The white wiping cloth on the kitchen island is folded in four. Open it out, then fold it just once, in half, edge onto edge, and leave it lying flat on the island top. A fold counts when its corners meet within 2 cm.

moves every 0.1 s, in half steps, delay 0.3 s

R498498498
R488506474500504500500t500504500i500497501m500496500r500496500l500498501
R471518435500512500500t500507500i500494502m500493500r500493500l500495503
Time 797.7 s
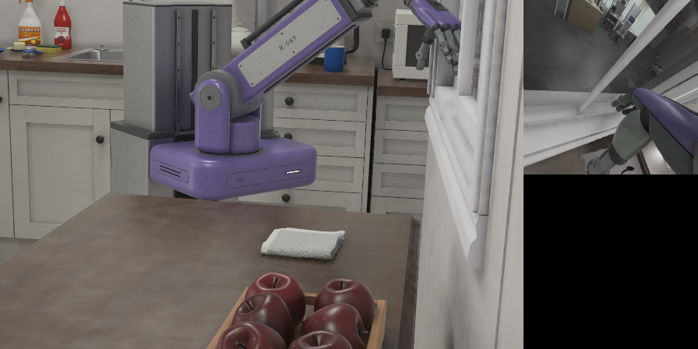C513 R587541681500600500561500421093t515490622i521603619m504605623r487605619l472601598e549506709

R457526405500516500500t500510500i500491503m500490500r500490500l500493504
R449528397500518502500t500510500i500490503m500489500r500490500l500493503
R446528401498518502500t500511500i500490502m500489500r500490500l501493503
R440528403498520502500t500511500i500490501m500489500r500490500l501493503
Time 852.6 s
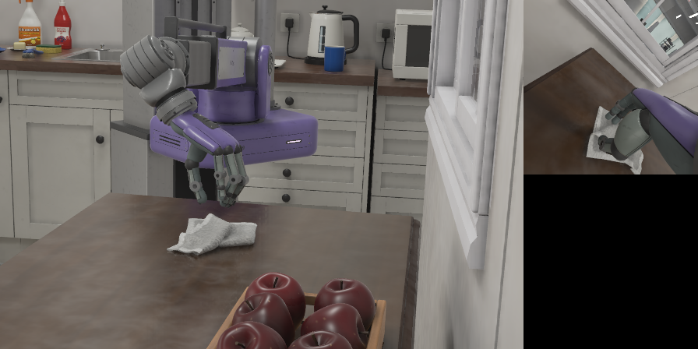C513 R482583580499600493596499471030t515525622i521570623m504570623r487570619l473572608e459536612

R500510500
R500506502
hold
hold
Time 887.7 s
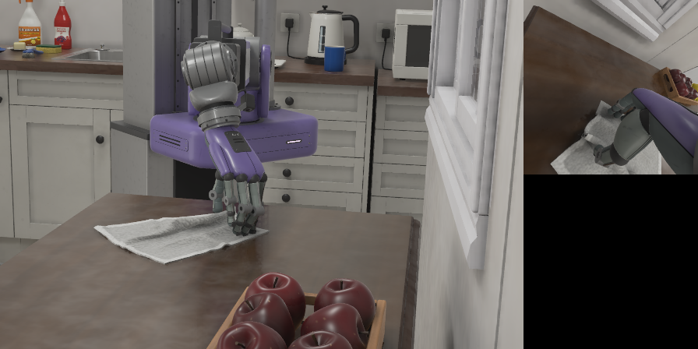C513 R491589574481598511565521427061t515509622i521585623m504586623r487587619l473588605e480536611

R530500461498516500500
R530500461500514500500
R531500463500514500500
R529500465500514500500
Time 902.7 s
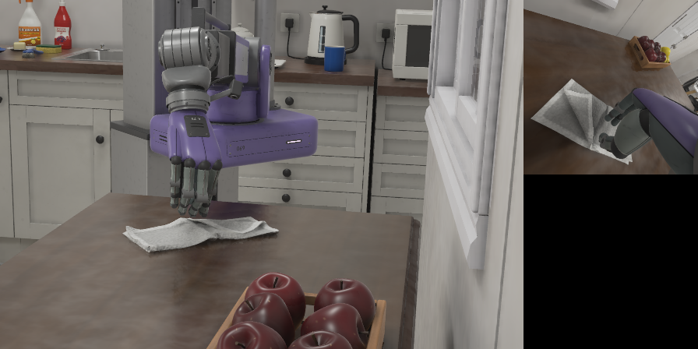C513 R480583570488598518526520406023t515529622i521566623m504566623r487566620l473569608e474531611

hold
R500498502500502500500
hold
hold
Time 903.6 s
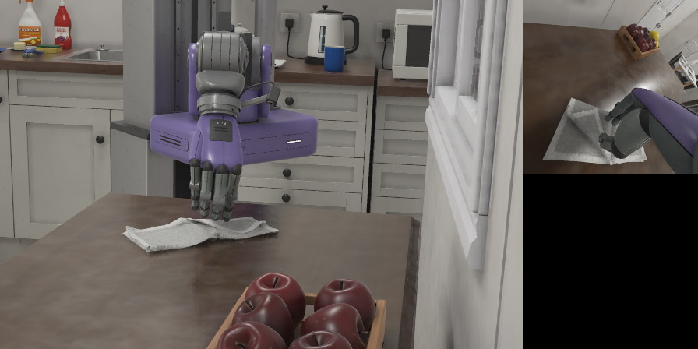C513 R485586570491598520509521403023t515529622i521566623m504566623r487566620l473569608e483533611

R509502541
R511500551
R511498551
R511498551
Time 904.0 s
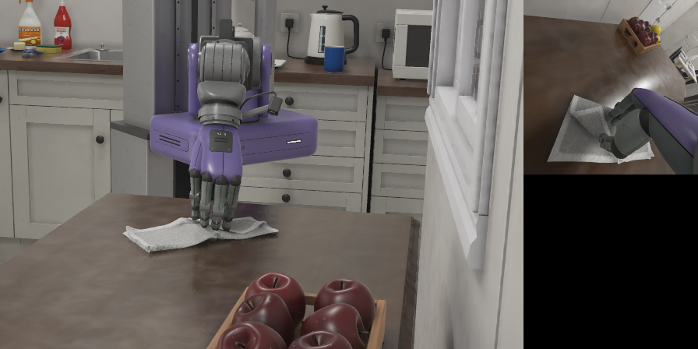C513 R486588574491597521508521403023t515529622i521566623m504566623r487566620l473569608e484535615

R511498551
R509498551
R509498551
R511498551
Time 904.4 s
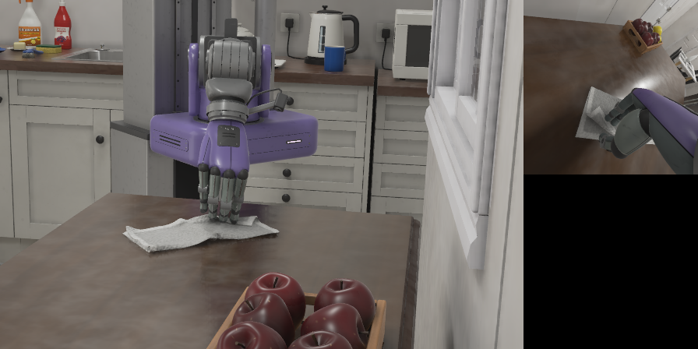C513 R488588584491598520508521403023t515529622i521566623m504566623r487566620l473569608e486536626

R512494546
R514464534498500500500
R519434520498500498500
R534424515496500499500
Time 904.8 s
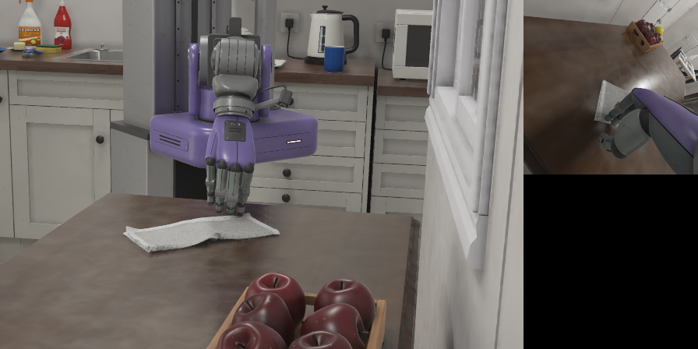C513 R491588594491598520508521403023t515529622i521566623m504566623r487566620l473569608e487536636

R544434515496500499500
R533458511
hold
R502498500
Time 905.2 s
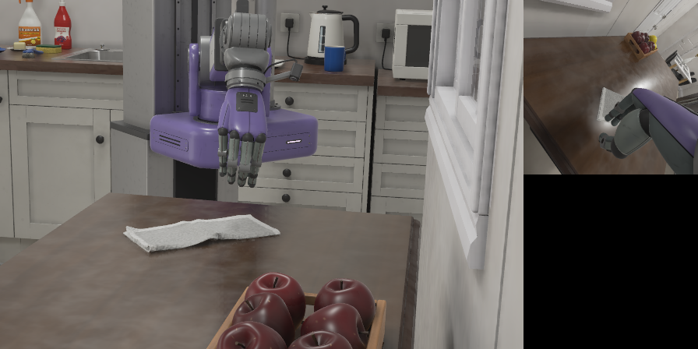C513 R498573598492598517508517402023t515529622i521566623m504566623r487566620l473569608e492525641

R500500500
hold
R481502488500498500500t500497500i500503500m500503500r500503500l500504500
R451508464500494500500t500496500i500504500m500504500r500504500
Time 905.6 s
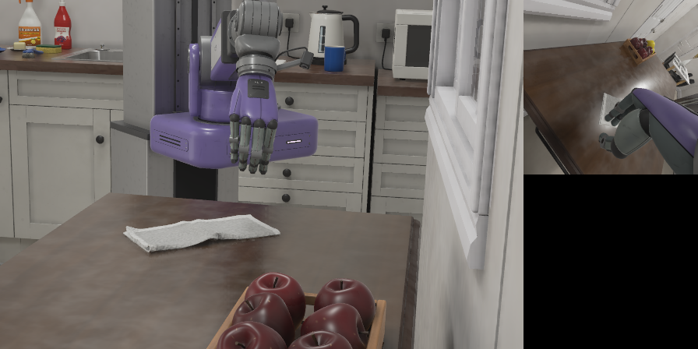C513 R499572599492598517508518402023t515529622i521566623m504566623r487566620l473569608e494524641

R426512444502490500500t500497500
R417514436502490502500
R415514437502490502500
R415514441500490500500
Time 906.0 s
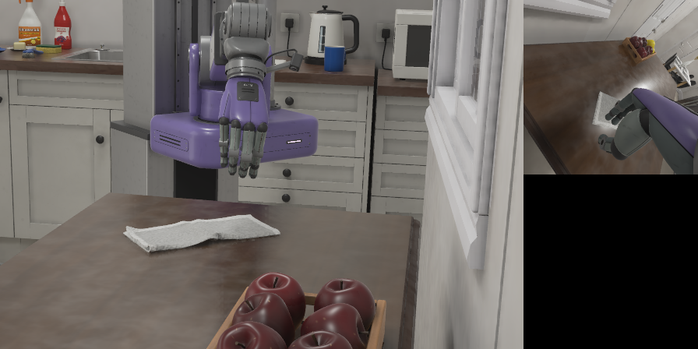C513 R491574592491598518511518402030t515525622i521570623m504570623r487570620l473572608e487525635

R414516445500488500500
R415518449500488502500
R413520449500490502500
R412522452500490502500
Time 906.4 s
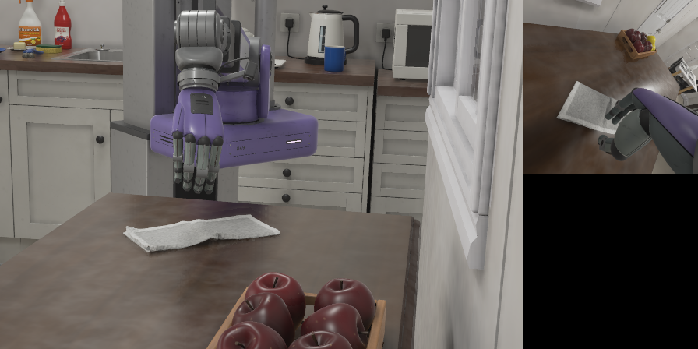C513 R473577580490598518519520404030t515525622i521570623m504570623r487570620l473572608e471527621

R424528461500492502500
R453536480500496500500
R476538493
R486528501
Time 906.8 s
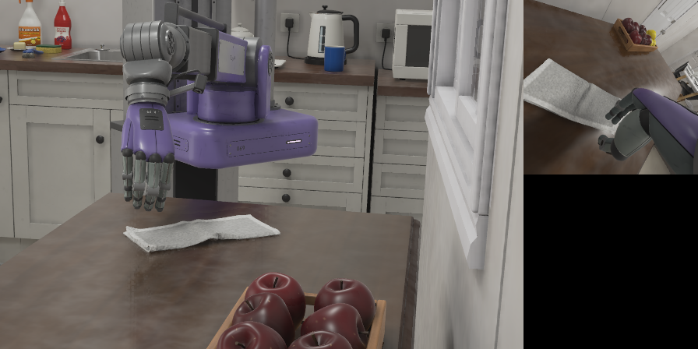C513 R454583569488598518526521406030t515525622i521570623m504570623r487570620l473572608e456530610

R484516503
R480508504
R477504505
R475502507
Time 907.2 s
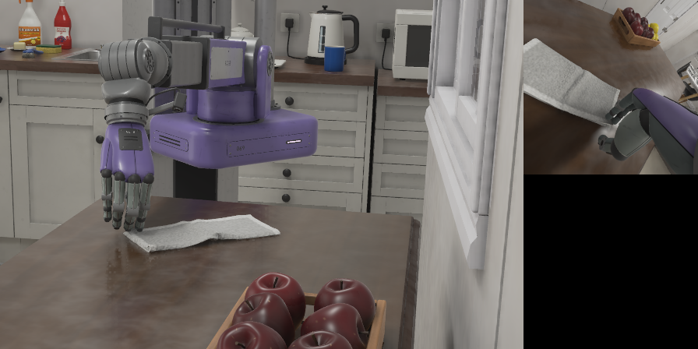C513 R451589569488598518526521406030t515525622i521570623m504570623r487570620l473572608e452536609

R481502506
R489502505
hold
hold
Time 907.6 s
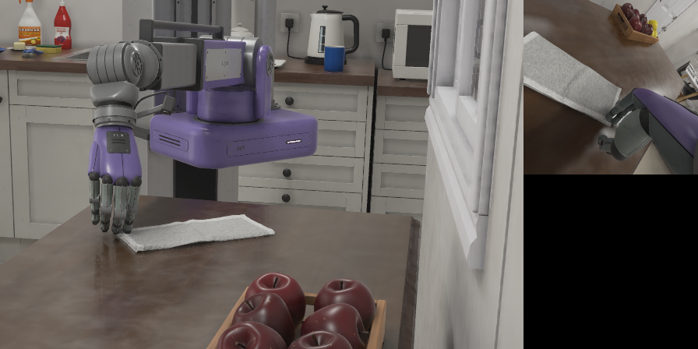C513 R446589570488598518526521406030t515525622i521570623m504570623r487570620l473572608e448536610

R500496500i501500499
R500484500
R503462503
R506434507
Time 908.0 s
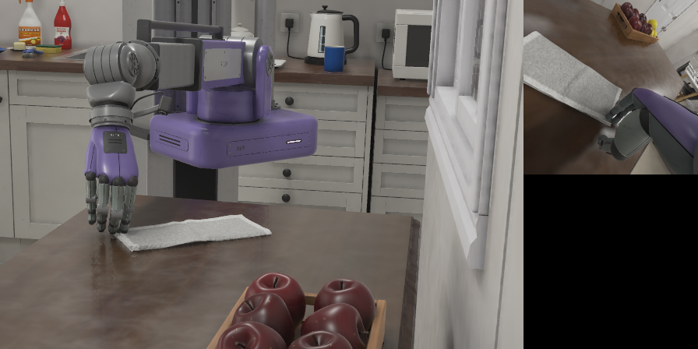C513 R446589570488598518526521406030t515525622i521570623m504570623r487570620l473572608e447536610

R514420517i499500501
R527422531
R538430545
R544438552
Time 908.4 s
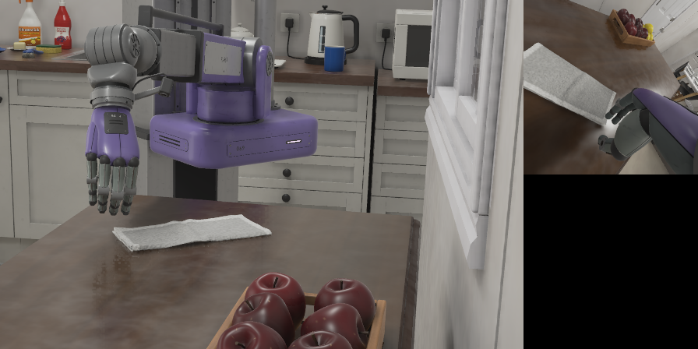C513 R447578571488598518526521406030t515525622i521570623m504570623r487570620l473572608e449527611

R547444557
R550448559
R539460547
R520480524
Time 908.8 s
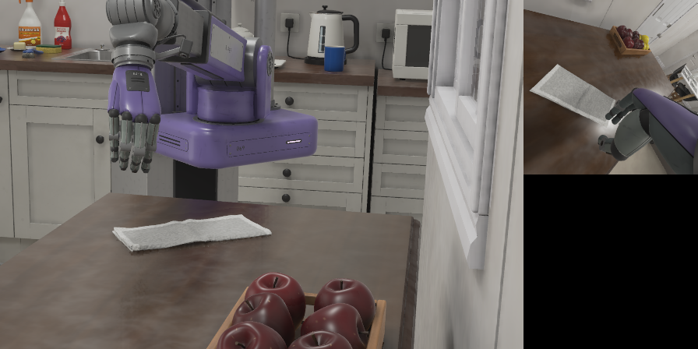C513 R456565581488598518526521406030t515525622i521570623m504570623r487570620l473572608e456516621

hold
hold
hold
hold
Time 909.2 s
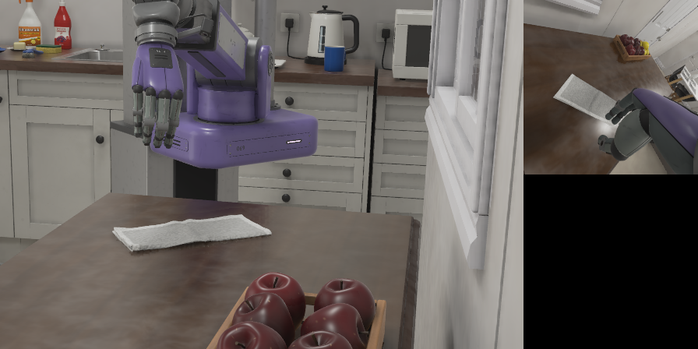C513 R461560587488598518526521406030t515525622i521570623m504570623r487570620l473572608e460512627

hold
hold
hold
hold
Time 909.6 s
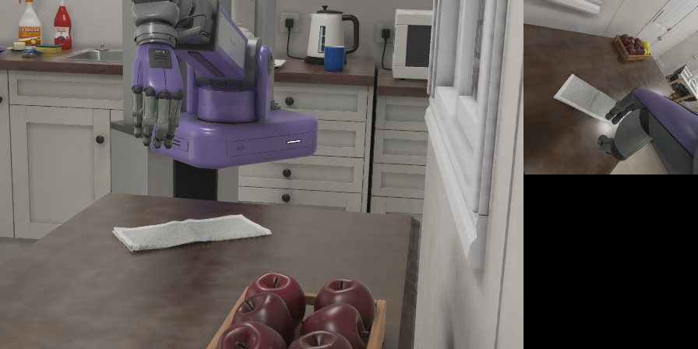C513 R461560587488598518526521406030t515525622i521570623m504570623r487570620l473572608e460512627

hold
hold
hold
hold
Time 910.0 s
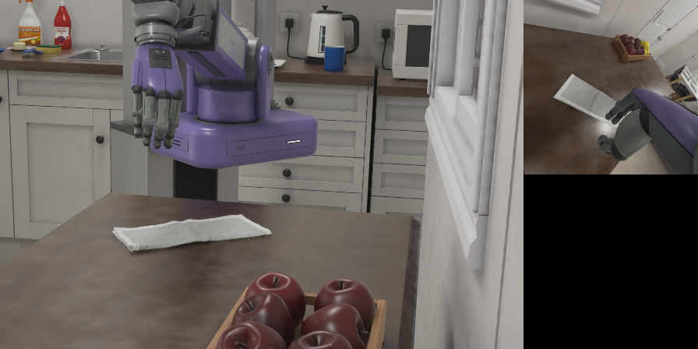C513 R461560587488598518526521406030t515525622i521570623m504570623r487570620l473572608e460512627

done
